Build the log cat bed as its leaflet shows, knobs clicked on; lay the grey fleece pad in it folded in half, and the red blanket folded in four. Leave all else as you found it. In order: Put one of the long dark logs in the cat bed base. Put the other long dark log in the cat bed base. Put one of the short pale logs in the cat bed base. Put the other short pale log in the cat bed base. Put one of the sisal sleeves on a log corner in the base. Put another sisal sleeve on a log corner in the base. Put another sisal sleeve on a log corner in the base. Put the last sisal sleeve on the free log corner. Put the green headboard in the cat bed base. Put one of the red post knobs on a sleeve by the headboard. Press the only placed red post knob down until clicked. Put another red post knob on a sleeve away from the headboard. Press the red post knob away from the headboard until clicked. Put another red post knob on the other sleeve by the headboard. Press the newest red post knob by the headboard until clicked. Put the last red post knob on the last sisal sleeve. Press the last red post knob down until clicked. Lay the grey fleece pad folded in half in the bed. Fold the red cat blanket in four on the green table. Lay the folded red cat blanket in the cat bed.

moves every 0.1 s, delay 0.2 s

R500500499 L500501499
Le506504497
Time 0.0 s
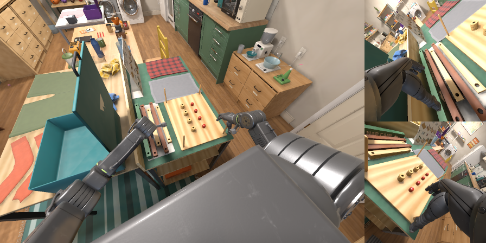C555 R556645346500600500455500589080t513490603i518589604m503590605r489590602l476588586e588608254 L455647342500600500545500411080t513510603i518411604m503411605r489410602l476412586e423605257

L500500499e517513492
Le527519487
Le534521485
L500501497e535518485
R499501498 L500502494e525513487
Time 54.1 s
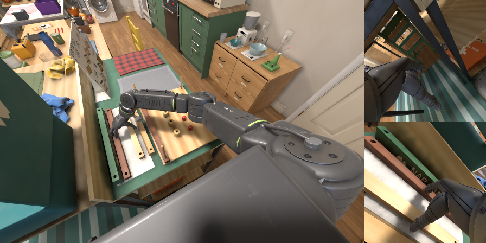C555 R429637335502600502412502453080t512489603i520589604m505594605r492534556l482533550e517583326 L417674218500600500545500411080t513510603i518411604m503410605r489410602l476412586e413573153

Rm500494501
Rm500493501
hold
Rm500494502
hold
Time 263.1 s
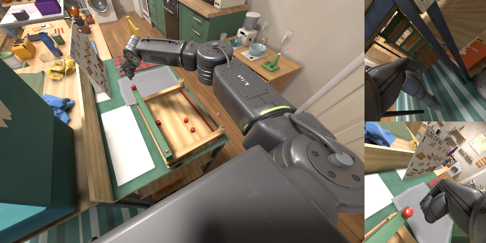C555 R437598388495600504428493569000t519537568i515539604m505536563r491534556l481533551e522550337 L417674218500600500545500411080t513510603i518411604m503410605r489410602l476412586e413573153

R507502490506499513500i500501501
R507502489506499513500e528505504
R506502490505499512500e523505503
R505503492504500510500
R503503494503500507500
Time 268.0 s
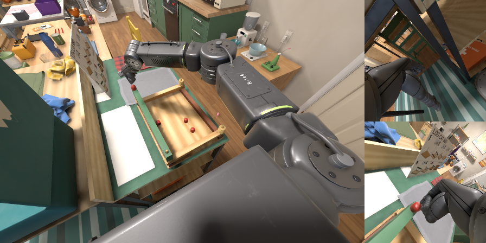C555 R438601383498600502427497569000t517537579i514549607m505536571r491534556l481533551e525549337 L417674218500600500545500411080t513510603i518411604m503410605r489410602l476412586e413574153

Rt498472504i505518497m502538510
Rt499486498i504511497m501516500
Ri502506498m500507500
Rt500497499m500503500
Rt500507501i500498500m500495500
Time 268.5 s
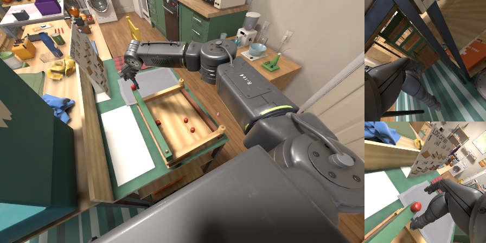C555 R438601383498600502427497569080t513492604i520586605m505587605r491534556l482533551e525549337 L417674218500600500545500411080t513510603i518411604m503410605r489410602l476412586e413574153

R502502499t500513501i500493500m500488500
R502504499t500516501i500491500m500488500
R502505499500501500500t500513500i500493499m500488500
R502505499t500513500i500492499m500488500
Rt500507500i500490500m500488500
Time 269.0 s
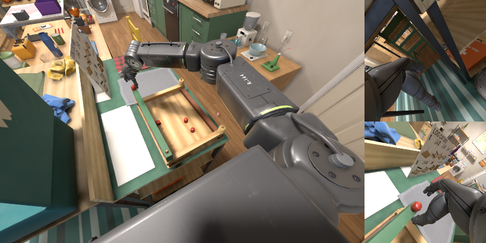C555 R438602383498600502427497569060t513504604i520577606m505577605r491534556l482533551e525549337 L417674218500600500545500411080t513510603i518411604m503410605r489410602l476412586e413574153

Rt500506500i500489500m500495500
Ri500495500m500495500
Rt500499500i500500499m500499500
Rt501509499i500496500m500494499r500500499l501500499
Rt500501500i500498500m500499500
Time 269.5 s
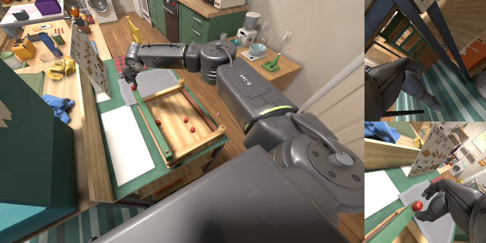C555 R438603383498600502428497569037t513515604i520565605m505565605r491534556l482533551e525550337 L417674218500600500545500411080t513510603i518411604m503410605r489410602l476412586e413574153

R501502499t500509499i500495500m500495499
R501504499t499497500i501500500m500501500
R501506499i500501500r500500501
R501507499501500501500e501499500
R501507499e500497500
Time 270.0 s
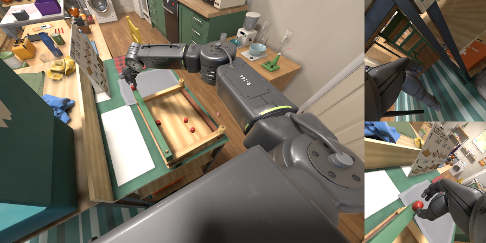C555 R438603383498600502428497569030t513519604i520562605m505561605r491534555l482533550e525550337 L417674218500600500545500411080t513510603i518411604m503410605r489410602l476412586e413574153

R502507500
R501507500
R501508499
R501506499
hold
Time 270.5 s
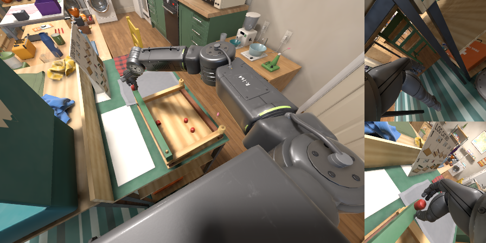C555 R438606383497600503428496569034t512516604i520563605m505563605r492534556l482533550e525551337 L417675218500600500545500411080t513510603i518411604m503410605r489410602l476412586e413574153

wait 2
Rt501503500i500497500m500497500
Rt501504500i500495500m500496500
Rt500504500m500496500
Rt500504500i500495500m500496500
Ri500495500m500496500
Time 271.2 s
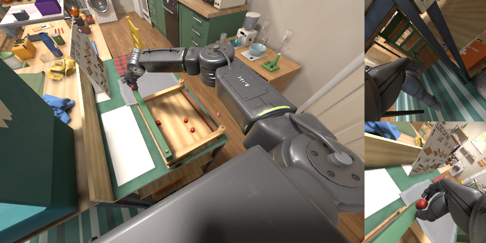C555 R438607383497600503428496569030t513518604i520561605m505560605r492534556l482533550e525551337 L417675218500600500545500411080t513510603i518411604m503410605r489410602l476412586e413574153

Rt500503500i500495500m500496500
Rt500498500i500495500m500496500
Rt500498500i500495500m500496500
Ri500499500m500496500
Rm500496500
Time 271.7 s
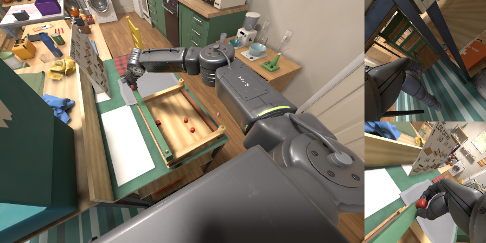C555 R438607383497600503428496569020t513521604i520554606m505554605r492534556l482533550e525551337 L417675218500600500545500411080t513510603i518411604m503410605r489410602l476412586e413574153

R502501499m500498500
Rt501505499i500495499m500499499r500500499
Rt501511498i499493498m500496498r500500498l500500498
Rt501514497i499491497m500494497r500500497
Rt501512497l501500498
Rt501510498i499492498r500500498l501500498
Rt501507499i499493499m499496499r500500498
Rr500500498l500500498
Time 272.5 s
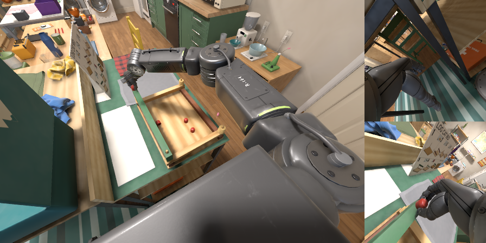C555 R438608383497600503428496569016t512522604i520552605m506551605r492534553l483533547e525551337 L417675218500600500545500411080t513510603i518411604m503410605r489410602l476412586e413574153

Rt501508498i499493498r500500498l500500498
Rt502510498i498492497m500495498r500500498
Rt502512497m500494497r500500498l500501498
Ri498491497r500501498
hold
Rr500501499l500501499
Rr500501499
hold
R502500499
R502499499
Rm500495498r499501499l500501500
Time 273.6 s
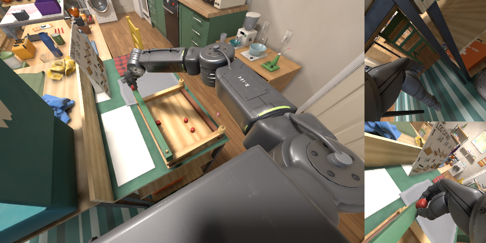C555 R438607383497600503428496569016t512522604i520552606m505551605r492535548l482535543e525551337 L417675218500600500545500411080t513510603i518411604m503410605r489410602l476412586e413574152

hold
R502498499
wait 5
R502500499
hold
hold
hold
Rt502509497i499493497m500496498
Rt501504499i500497499m500498499
Rt500499500i500501500m500501500
Rt500499500m500501500
Rt500498500i499502500m500502500
Rt500498500i499502500m500502500
Rt500495500i500506500m500506500r500500501l500500501
Rt500490500i500512499m500512500r500500503l500498502
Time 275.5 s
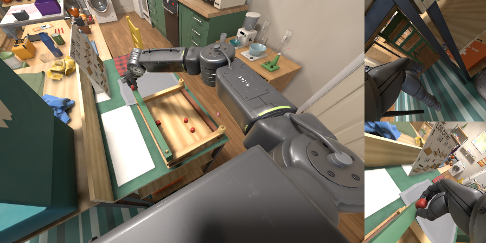C555 R438607383497600503428496569021t512521604i520555606m505554605r491536547l482535543e525551337 L417675218500600500545500411080t513510603i518411604m503410605r489410602l476412586e413574153

Rt500493500i500510499m500510500r500499503l501497503
Rt500497500r500498505l500499503
Ri500501500l500500502
Rr500500503l500500501
Rr500500502l501500501
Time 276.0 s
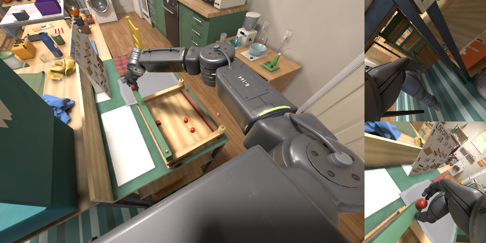C555 R438607383497600503428496569040t512513604i520566605m505565605r491534552l482533546e525551337 L417675218500600500545500411080t513510603i518411604m503410605r489410602l476412586e413574153

Rl501500501
Rr500500502l501500501
Rl500500501
Rl500500501
R501497500l500500501
R501492500l500500501
R501487500
R501484499
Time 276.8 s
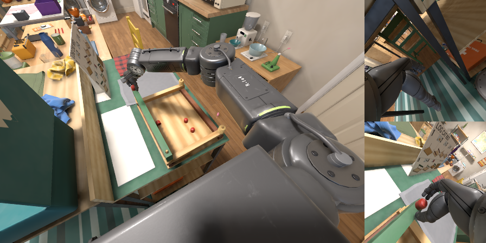C555 R438607383497600503428496569039t512513604i520565605m505565605r491534555l482533549e525551337 L417675218500600500545500411080t513510603i518411604m503410605r489410602l476412586e413574153

R501482499l501500501
R501481499
R501483500
R501487500
R502492499
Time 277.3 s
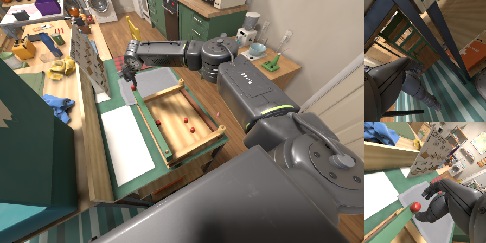C555 R438599383497600503428496569039t512513604i520565605m505565605r491534556l482533550e526548338 L417675218500600500545500411080t513510603i518411604m503410605r489410602l476412586e413574153

hold
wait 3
Ri500501500
Rt500495501i499506501m499494498
Rt500487501i496515501m499481485
Rt500481500i495520499m499474469
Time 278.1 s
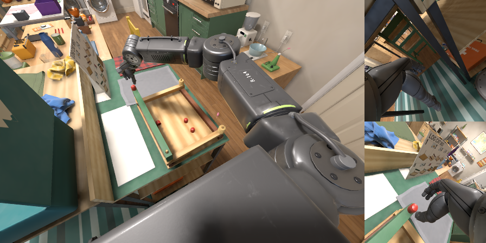C555 R438596383497600503428496569039t512513604i520565605m505565605r491534556l482533550e526546338 L417675218500600500545500411080t513510603i518411604m503410605r489410602l476412586e413574153

Rt501482498i495516497m500479465
Ri496509498m501491474
hold
Rm501500494
Rt500499500
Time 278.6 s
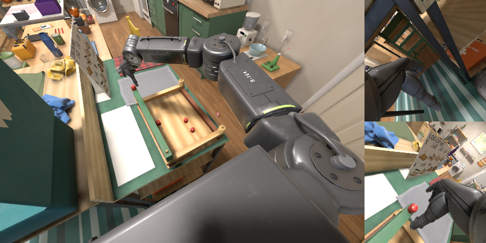C555 R438596383497600503428496569058t513492604i514588604m505537568r491534556l482533550e526546338 L417675218500600500545500411080t513510603i518411604m503410605r489410602l476412586e413574153

Rt500505501i500495501m500500499
R503501499500498500500t500512502i500487502
R505501499500497501500t500516501i500483501
R509501497500494501500t500512500i500486500
R513501495500492501500t500510500i500488500
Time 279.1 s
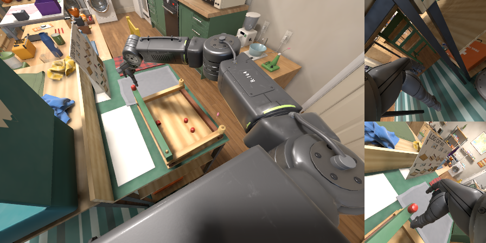C555 R439597383497600503427496568048t513498605i513580605m505537562r491534556l482533550e526546338 L417675218500600500545500411080t513510603i518411604m503410605r489410602l476412586e413574153

R519502494500489501500t500511500i500488500
R522502492500486501500t500511500i500495500
R526503491500483501500i500495500
R529503490500481501500t499501499i500496499e533502503
R531503489500480501500t499499500i500499500e536501501
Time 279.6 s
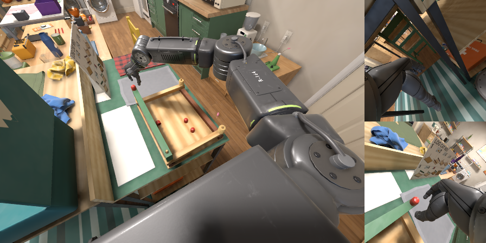C555 R445597381496600503418495557022t513515605i513563605m505537562r491534556l482533550e534547339 L417675218500600500545500411080t513510603i518411604m503410605r489410602l476412586e413574153

R532502489500479502500t500501500i500499500
R532503489500479502500t500507499i500495499m500500499r500500499l500500499
R532503489500479502500t500502500i500499500m499500500r501500500l500499500
R530504488500479501500t500504500i500496500m500500499r500500499
R529505487500479501500t500498501i500502501m500500501r500500501
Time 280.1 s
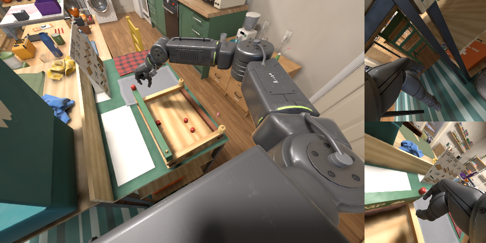C555 R457598376493600502405493530015t513520604i513558604m505537562r491534555l482533550e549550339 L417675218500600500545500411080t513510603i518411604m503410605r489410602l476412586e413574153

R526507486500479501500t500499500
R523509485499479501500
R519511484497480501500
R516513484494481501500
R513515483492481501500r500500499
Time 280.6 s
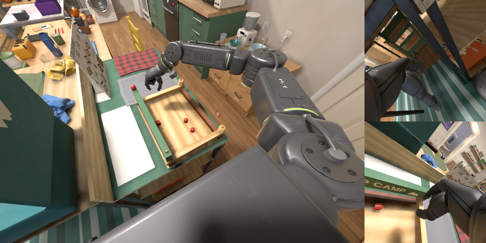C555 R468600370491600499400491500016t513519604i513560605m505537563r492534556l482532550e559554337 L417674218500600500545500411080t513510603i518411604m503410605r489410602l476412586e412574153

R510516482492481501500e495509500
R507518481492481501500
R506520480491481501500
R504520481491482501500
R503519483492483501500
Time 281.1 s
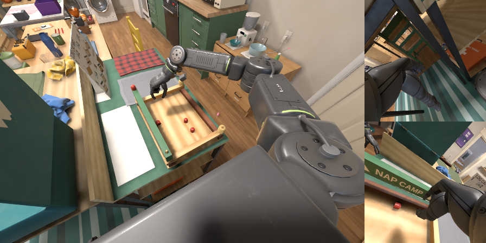C555 R472607362491599486404488473017t513519604i513560605m505537563r492534555l482532550e559560337 L417674218500600500545500411080t513510603i518411604m503410605r489410602l476412586e412574153

R502517487494486501500
R502514490495488501500
R502515492497492500500
R501516493
R500519494
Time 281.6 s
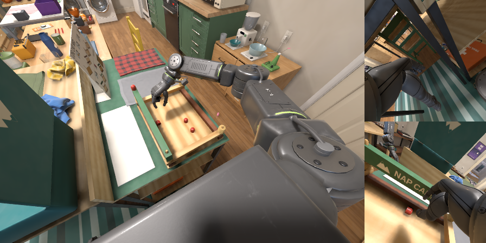C555 R474614356494597475413482454017t513519604i513560605m505537563r492534555l482532550e554566336 L417674218500600500545500411080t513510603i518411604m503410605r489410602l476412586e412574153

R500520495
R499520496
R499520498500500500500
R499521498e494504499
R499521499
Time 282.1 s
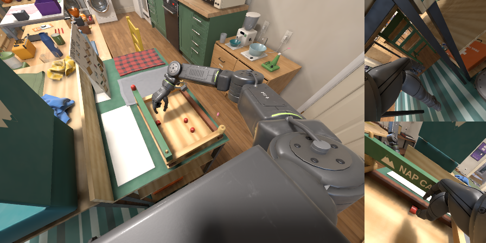C555 R473621354495596474414482452017t513519604i513560605m505537563r492534555l482532550e552570336 L417674218500600500545500411080t513510603i518411604m503410605r489410602l476412586e412574153

R499521498
R499520498
R499519498
R498516498
R497512498
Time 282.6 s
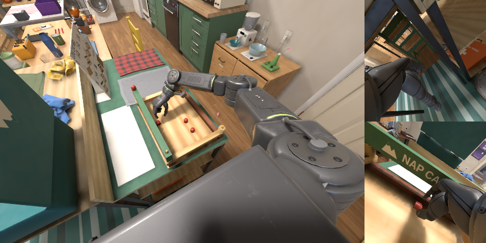C555 R472630354495596473414482452017t513519604i513560605m505537563r492534555l482532550e549573335 L417675218500600500545500411080t513510603i518411604m503410605r489410602l476412586e413574153

R496508498
R495505498
R495505497
R495504497
R495504496
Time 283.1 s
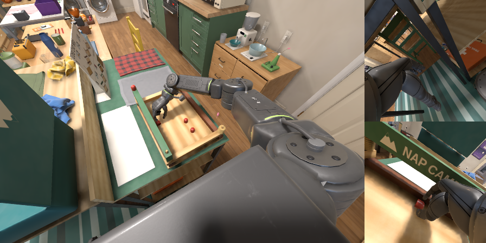C555 R471635353495596474414482452017t513519604i513560605m505537563r492534555l482532550e546576334 L417675218500600500545500411080t513510603i518411604m503410605r489410602l476412586e413574153

R495504496
R496504497
R497503498
hold
hold
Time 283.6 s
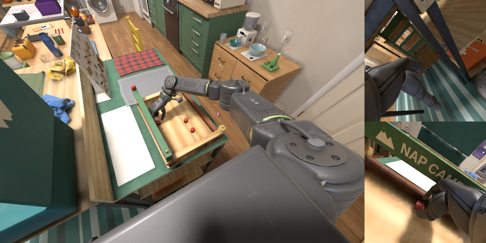C555 R468636352495596474414482452017t513519604i513560605m505537563r492534555l482532550e544577333 L417675218500600500545500411080t513510603i518411604m503410605r489410602l476412586e413574153

hold
hold
hold
hold
R500501499
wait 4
R501502500
R501503500
R501504499
R500504499
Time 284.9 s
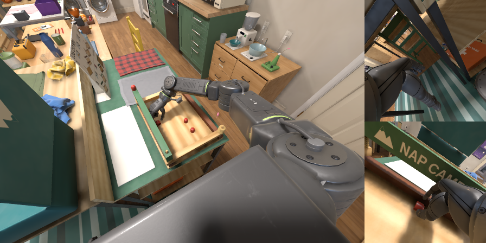C555 R468636351495596474414482452017t513519604i513560605m505537563r492534555l482532550e544577333 L417675218500600500545500411080t513510603i518411604m503410605r489410602l476412586e413574153

R500505499
R500505500
R501505500
R501504500
R501504499
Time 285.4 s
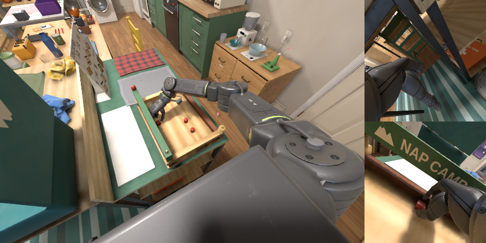C555 R468638351495596474414482452017t513519604i513560605m505537563r492534555l482532550e543578333 L417675218500600500545500411080t513510603i518411604m503410605r489410602l476412586e413574153

R501505499
R501505499
R500505500
R500504500
R500504499
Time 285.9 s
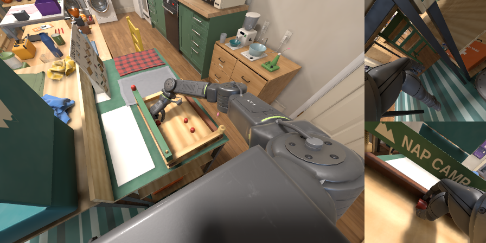C555 R468640351495596474414482452017t513519604i513560605m505537563r492534555l482532550e543579333 L417675218500600500545500411080t513510603i518411604m503410605r489410602l476412586e413574153

R501504499
hold
hold
Ri499501500
R500501499500500499500
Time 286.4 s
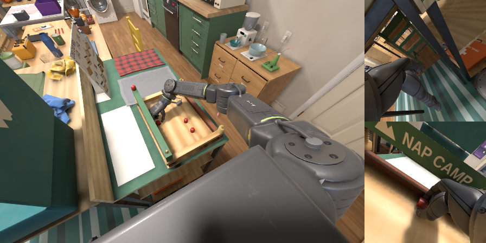C555 R468641351495596474414482452016t513519604i513559605m505537563r492534555l482532550e542580332 L417675218500600500545500411080t513510603i518411604m503410605r489410602l476412586e413574153

R500501500500500500500
R500501500i499502500
hold
hold
hold
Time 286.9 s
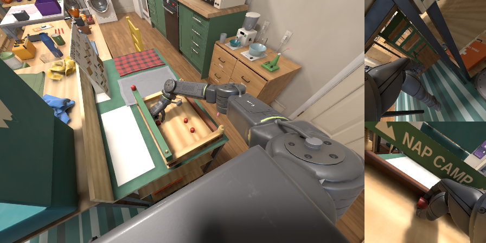C555 R468641351495596474414482452016t513519604i513559605m505537563r492534555l482532550e542580332 L417675218500600500545500411080t513510603i518411604m503410605r489410602l476412586e413574153

hold
Rt500501500i500499500
R500501499500500499500t500505500i500496500
Ri500495500
Rt500504500i500495500
